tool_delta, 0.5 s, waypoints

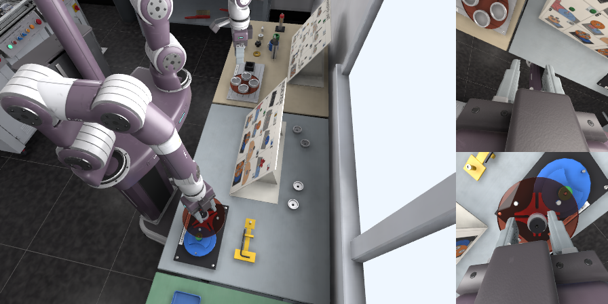R -101 823 293, 15 98 -16, -74 0 -68, 48. L 23 605 829, 0 100 -1, 8 -1 -100, 38. Base. Camera 1737, -3 84 55, 100 3 0

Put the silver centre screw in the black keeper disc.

R536471495508498462499 L501501500 B500500500
